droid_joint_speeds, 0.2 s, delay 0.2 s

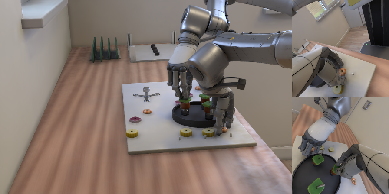R joints 93 57 -90 116 77 -41 35, 627 -48 90, -3 0 -100, 61 79 -2, 4, tips 17 41 134, 25 61 135, 7 61 135, -11 43 71. L joints 85 53 -80 108 125 -59 -60, 542 72 27, 0 0 -100, 50 87 0, 37, tips 14 -24 134, 26 -77 135, 7 -77 135, -11 -43 71. Torso joints 624. Base. Camera 824 1085 473, -7 -94 -32, -100 8 -3

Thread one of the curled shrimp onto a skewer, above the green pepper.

[-0.02, 0.00, -0.01, 0.00, -0.04, 0.01, 0.01, 0.90, -0.005, -0.008, 0.007, 0.000, 0.000, 0.000, 0.000, 0.000, 0.000, 0.000, 0.000, 0.000, 0.00, 0.00, 0.00, 0.00, 0.00, 0.00, 0.00, 0.65, 0.000, 0.000, 0.000, 0.000, 0.000, 0.000, 0.000, 0.000, 0.000, 0.000, 0.000, 0.000, 0.000, 0.000, 0.000, 0.00]
